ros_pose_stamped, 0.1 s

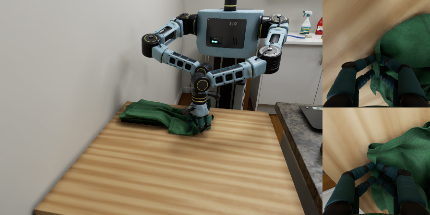R 360 -33 864, 0 0 -100, 98 -22 0, 1, tips 18 -10 129, 19 7 128, -19 7 128, -19 -8 129. L 516 -2 865, 0 0 -100, -46 -89 0, 0, tips 19 9 128, 19 -7 128, -19 -8 129, -19 7 128. Base. Camera 1440 271 1425, -81 -39 -43, -43 90 -2
right_pose: {position: {x: 0.3599, y: -0.0328, z: 0.8643}, orientation: {x: -0.780, y: -0.626, z: -0.001, w: 0.000}}
right_gripper: {position: 0.0007}
right_thumb: {thumb_x: 0.0184, thumb_y: -0.0098, thumb_z: 0.1292}
right_index: {index_x: 0.0186, index_y: 0.0071, index_z: 0.1282}
right_middle: {middle_x: -0.0186, middle_y: 0.0073, middle_z: 0.1281}
right_ring: {ring_x: -0.0186, ring_y: -0.0085, ring_z: 0.1290}
left_pose: {position: {x: 0.5163, y: -0.0018, z: 0.8653}, orientation: {x: -0.971, y: 0.237, z: -0.001, w: 0.000}}
left_gripper: {position: 0.0000}
left_thumb: {thumb_x: 0.0186, thumb_y: 0.0092, thumb_z: 0.1282}
left_index: {index_x: 0.0186, index_y: -0.0066, index_z: 0.1281}
left_middle: {middle_x: -0.0186, middle_y: -0.0085, middle_z: 0.1288}
left_ring: {ring_x: -0.0186, ring_y: 0.0070, ring_z: 0.1283}
base: {forward: 0.0000, left: 0.0000, turn_left: 0.000}

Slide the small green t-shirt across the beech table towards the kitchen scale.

right_pose: {position: {x: 0.3619, y: -0.0340, z: 0.8834}, orientation: {x: -0.792, y: -0.611, z: -0.002, w: -0.005}}
right_gripper: {position: 0.0000}
right_thumb: {thumb_x: 0.0184, thumb_y: 0.0053, thumb_z: 0.1220}
right_index: {index_x: 0.0186, index_y: -0.0135, index_z: 0.1170}
right_middle: {middle_x: -0.0186, middle_y: -0.0136, middle_z: 0.1161}
right_ring: {ring_x: -0.0186, ring_y: 0.0134, ring_z: 0.1160}
left_pose: {position: {x: 0.5192, y: -0.0018, z: 0.8836}, orientation: {x: -0.974, y: 0.224, z: -0.011, w: -0.007}}
left_thumb: {thumb_x: 0.0186, thumb_y: -0.0038, thumb_z: 0.1221}
left_index: {index_x: 0.0186, index_y: 0.0132, index_z: 0.1170}
left_middle: {middle_x: -0.0186, middle_y: 0.0127, middle_z: 0.1167}
left_ring: {ring_x: -0.0186, ring_y: -0.0139, ring_z: 0.1164}
